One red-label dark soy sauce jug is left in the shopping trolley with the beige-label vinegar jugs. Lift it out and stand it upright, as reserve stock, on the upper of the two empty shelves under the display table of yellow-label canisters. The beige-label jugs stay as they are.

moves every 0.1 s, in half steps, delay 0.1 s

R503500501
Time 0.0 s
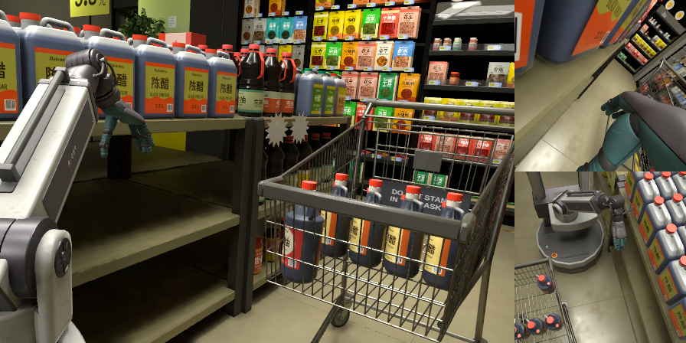C511 R419540500501600500556499583093t515490622i521603619m504605623r487605619l472601598e408504454

R503496501
R502484499e500484500
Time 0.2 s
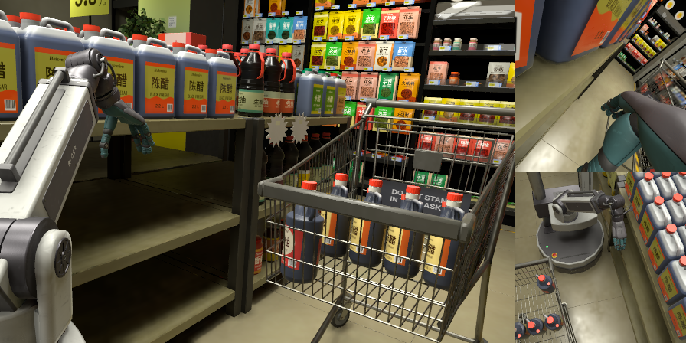C511 R419539500501600500556499583093t515490622i521603619m504605623r487605619l472601598e408504454

R502466499e500466500
R503454501e500454500
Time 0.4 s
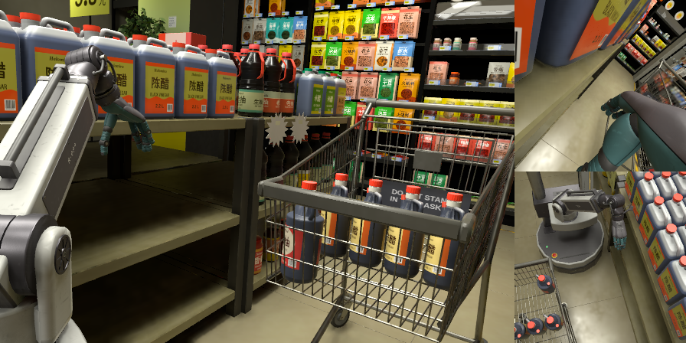C511 R419536500501600500556499583093t515490622i521603619m504605623r487605619l472601598e408500454

R503446501e501448502
R502444499e500446500
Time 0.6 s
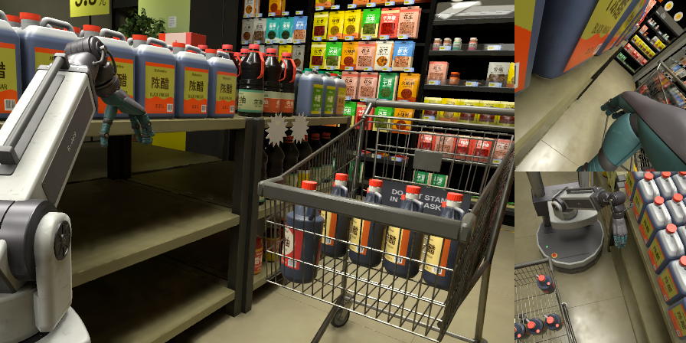C511 R419530500501600500556499583093t515490622i521603619m504605623r487605619l472601598e408495454

R502452499e498454501
R503460501e500460500
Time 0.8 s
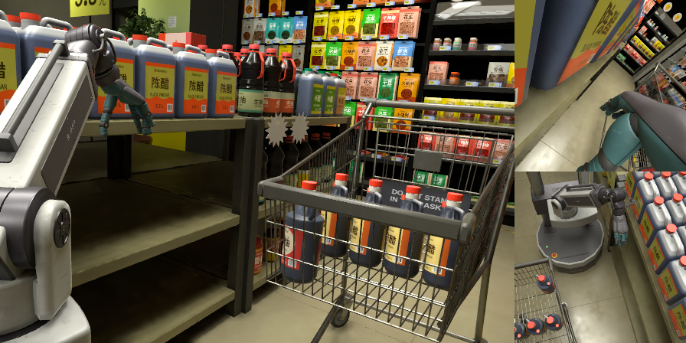C511 R419525500501600500556499583093t515490622i521603619m504605623r487605619l472601598e408489454

R503464501e500462500
R503462501e500460500
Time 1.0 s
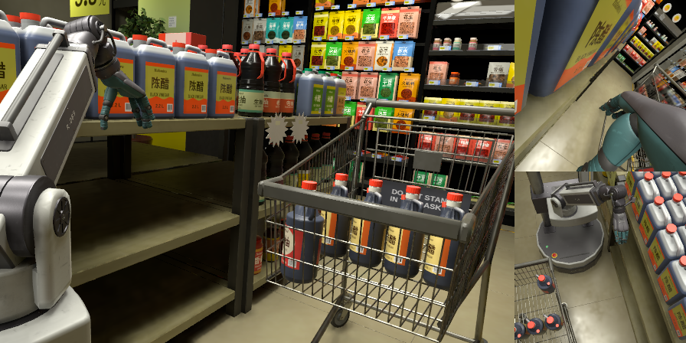C511 R419521500501600500556499583093t515490622i521603619m504605623r487605619l472601598e408485454

R503462501e500460500
R503470501e500468500
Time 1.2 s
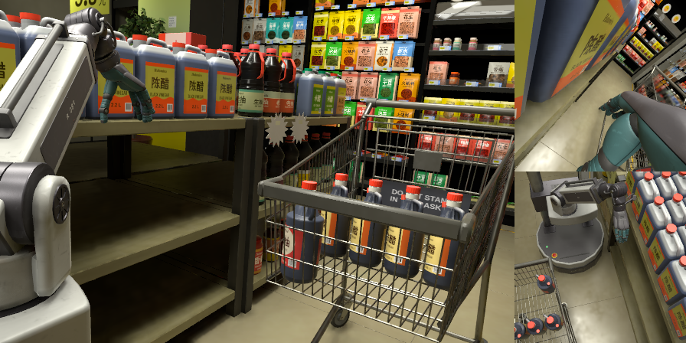C511 R419516500501600500556499583093t515490622i521603619m504605623r487605619l472601598e408481454

R503486501
hold
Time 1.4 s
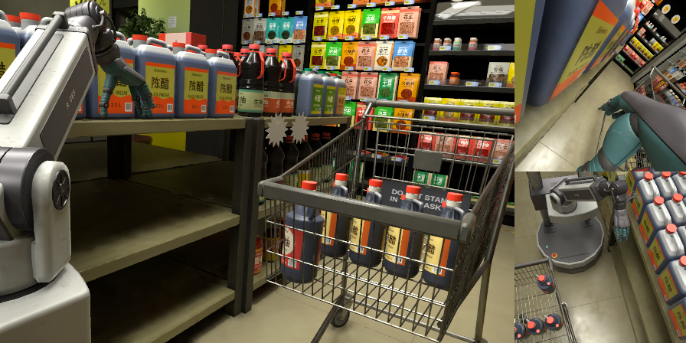C511 R419515500501600500556499583093t515490622i521603619m504605623r487605619l472601598e408479454

hold
hold
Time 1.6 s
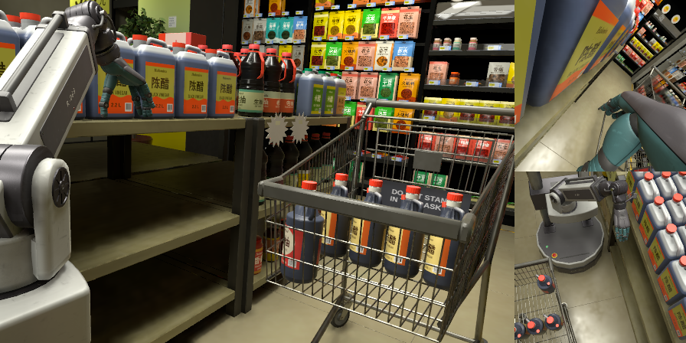C511 R419515500501600500556499583093t515490622i521603619m504605623r487605619l472601598e408479454

hold
R522492502
R545486506501498502500
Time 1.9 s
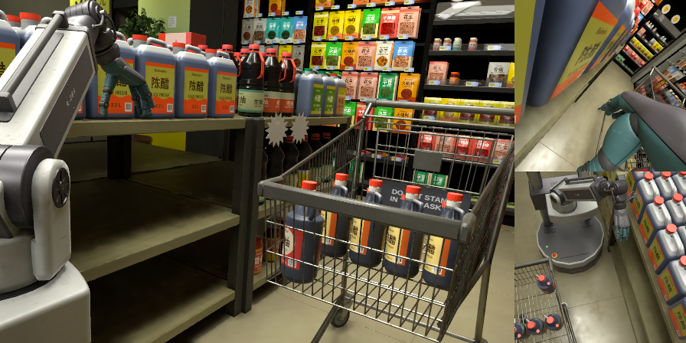C511 R419515500501600500556499583093t515490622i521603619m504605623r487605619l472601598e409479454

R571484506502498506500
R590484503501496508500
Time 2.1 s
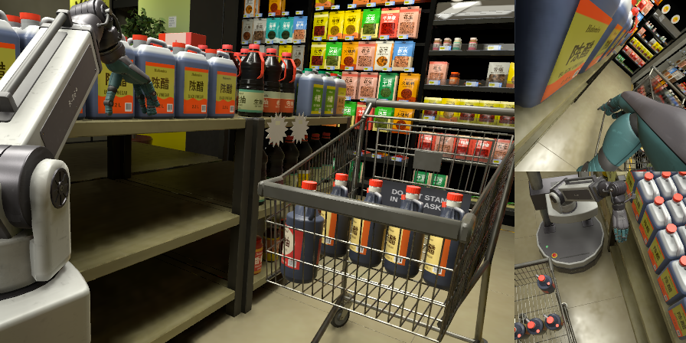C511 R425513501500600501556500583093t515490622i521603619m504605623r487605619l472601598e415477455

R602486496502492510500
R607492487505490513500
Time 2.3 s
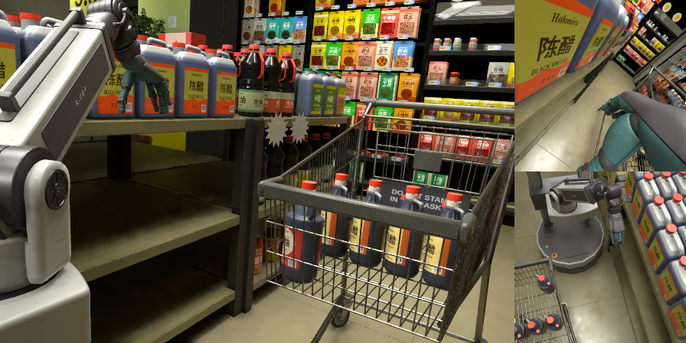C511 R437511500495600501553502585093t515490622i521603619m504605623r487605619l472601598e426476454

R610498478505490513500
R607502470503492514500
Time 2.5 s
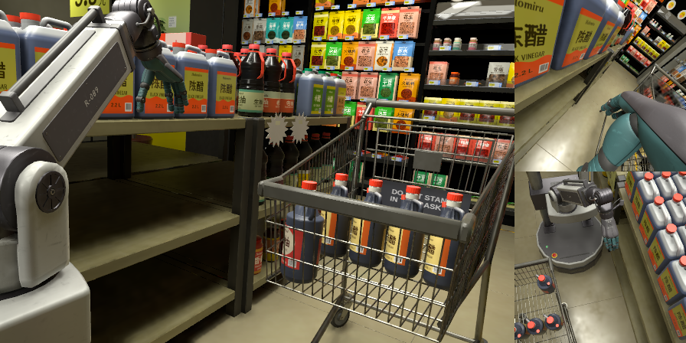C511 R446511499491600503550502586093t515490622i521603619m504605623r487605619l472601598e437476451

R605506467503492514500
R604510465505490513500
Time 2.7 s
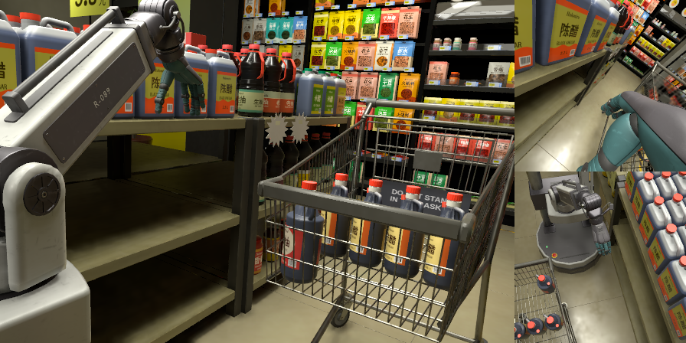C511 R457511495485599503547504588093t515490622i521603619m504605623r487605619l472601598e449476448

R604512463505490513500
R603512461503490514500
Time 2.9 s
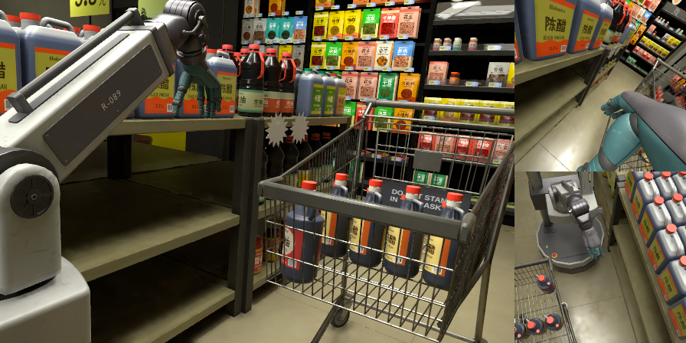C511 R468512491480598505544504590093t515490622i521603619m504605623r487605619l472601598e461478444

R600512460503490514500
R602514459503492514500
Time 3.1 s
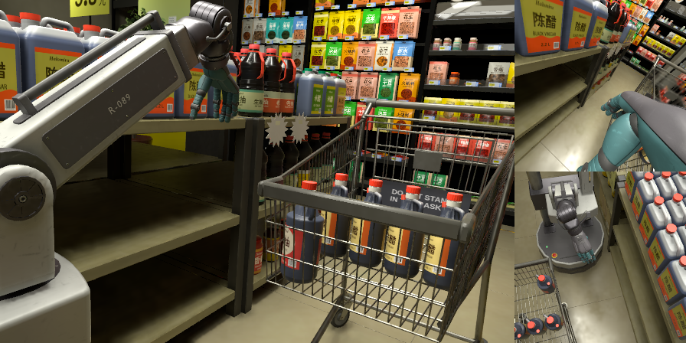C511 R478514487475597505540505592093t515490622i521603619m504605623r487605619l472601598e472479441

R600514460503492514500
R602516459503490514500
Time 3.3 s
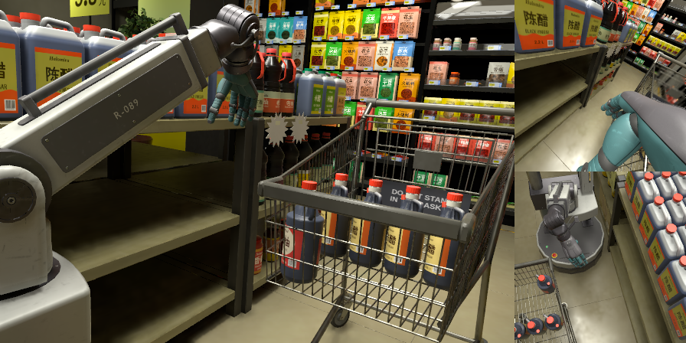C511 R491515481468595506535506593093t515490622i521603619m504605623r487605619l472601598e484480437

R600518458504490516500
R600520458504490516500
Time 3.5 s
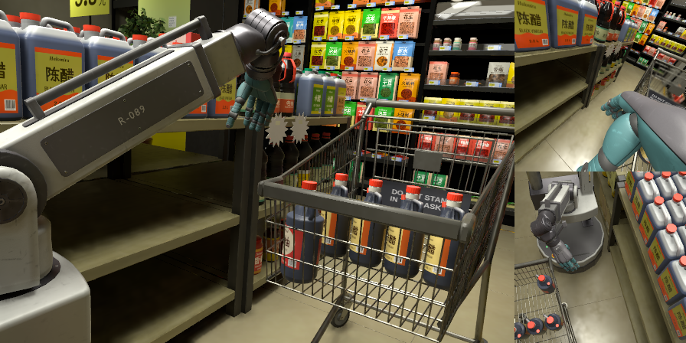C511 R499517478464593506532506594093t515490622i521603619m504605623r487605619l472601598e497482433

R598522459503490514500
R600528458501488514500
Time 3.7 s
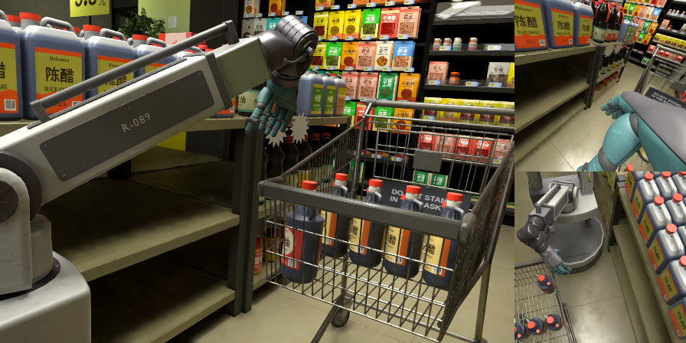C511 R509519473458590507528506596093t515490622i521603619m504605623r487605619l472601598e509485430

R596534459502488516500
R592540461504490516500
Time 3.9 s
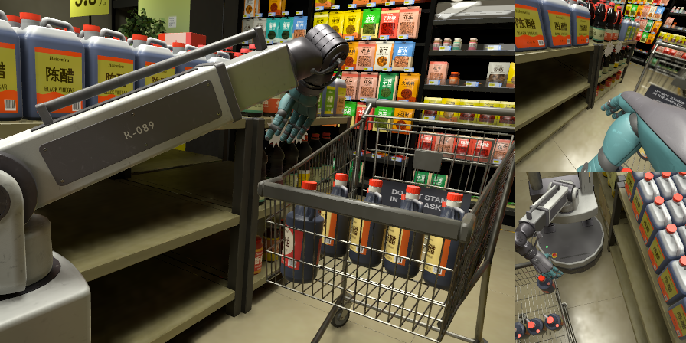C511 R519522468452588506523507597093t515490622i521603619m504605623r487605619l472601598e522488427

R588550462503492512500
R584560467501494508500
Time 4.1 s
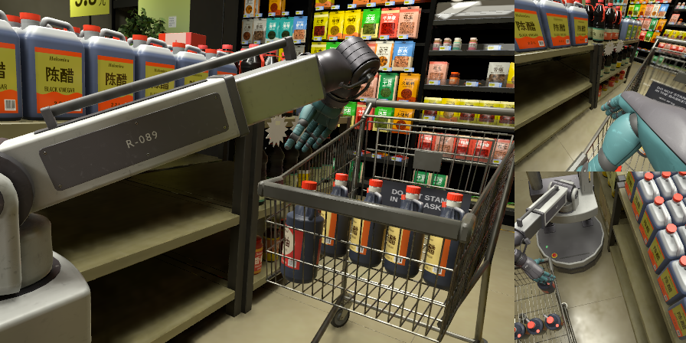C511 R529526464447585506520506598093t515490622i521603619m504605623r487605619l472601598e533493424

R575564472
R568562475
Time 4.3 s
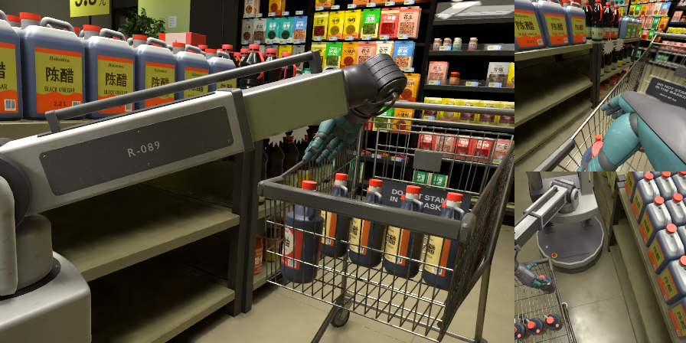C511 R537533460445583505517506598093t515490622i521603619m504605623r487605619l472601598e542500422

R555552480
R540538486500500500500
